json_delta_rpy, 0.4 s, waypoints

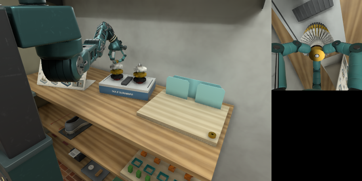R 645 276 1005, 0 1 -100, -81 59 0, 31, tips 0 -24 135, 20 12 136, -21 12 136. Base. Camera -215 -488 1366, 73 51 -45, 57 -82 0

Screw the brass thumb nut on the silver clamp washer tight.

{"arm": {"position": {"x": 0.3, "y": 0.3, "z": -1.0}, "rotation": {"roll": -0.4, "pitch": 0.2, "yaw": 0.5}, "grip": 0.23, "thumb": {"thumb_x": 0.0, "thumb_y": -2.7, "thumb_z": -0.2}, "index": {"index_x": 1.4, "index_y": 0.7, "index_z": -0.9}, "middle": {"middle_x": 0.1, "middle_y": 0.5, "middle_z": -0.7}}, "base": {"forward": 0.2, "left": 0.0, "turn_left": 0.0}}
